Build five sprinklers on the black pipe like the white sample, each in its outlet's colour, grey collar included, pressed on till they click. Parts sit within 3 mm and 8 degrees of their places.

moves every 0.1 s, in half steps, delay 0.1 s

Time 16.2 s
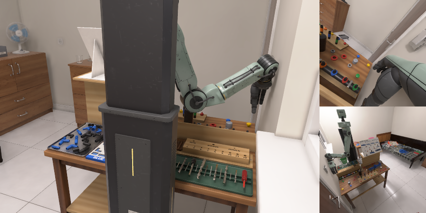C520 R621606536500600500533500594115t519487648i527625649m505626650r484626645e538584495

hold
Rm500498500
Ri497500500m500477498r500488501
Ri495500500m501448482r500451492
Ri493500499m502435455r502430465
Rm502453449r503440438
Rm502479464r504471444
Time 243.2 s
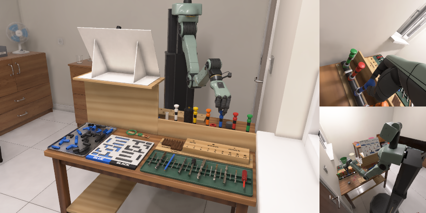C520 R588622557500600499518499402011t518535648i521576650m508554576r487552568e564608659

R500498500t500501500
R500498500t500501500i500501500
R500488500t500499499i500502500
R500474500t500494500i499507500m500499504r500498503
R501454504t500489500i498511500m500500507r500499506
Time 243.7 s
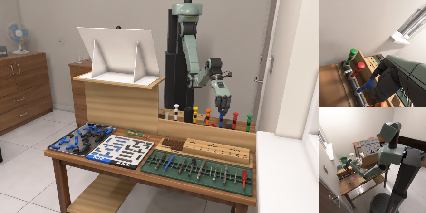C520 R588620557500600500518500402014t519533648i522579650m508554576r487552568e564606658

R503436512t501487501i499512500m500500507r500499506
R507422517t501488501i499512500m500500507r500499507
R508420521t501489500i500511500m500499506r500499506
R507426519502500499500t500489500i499511500m500499505r500498505
R506440515t500489500i500511500
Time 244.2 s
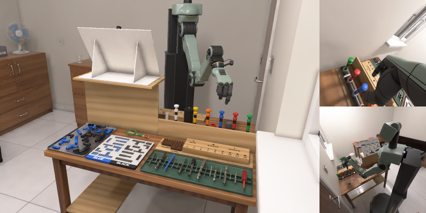C520 R589601561500600499518499402040t520516649i520597650m508553587r487549578e566601651

R503464512t500489500i500511500
R502486508t500489500i500511500m500500501
R501496504t500489500i500511500
Rt500488500i500511500
Rt500489499i500510499
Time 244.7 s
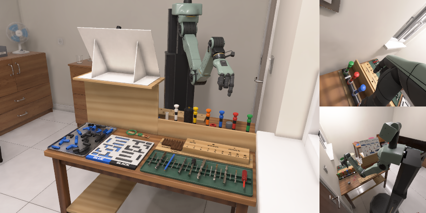C520 R590594563500600500518500402067t519498649i519615650m508553590r487548580e567599649

Rt500491499i500508499
hold
hold
hold
hold
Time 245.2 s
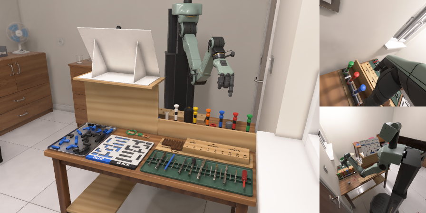C520 R590594563500600500518500402082t519487648i520624649m508553590r487548580e567599649

hold
hold
hold
hold
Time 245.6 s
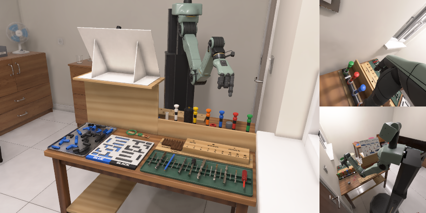C520 R590594563500600500518500402082t519487647i520624649m508553590r487548580e567599649

hold
hold
hold
hold
hold
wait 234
done
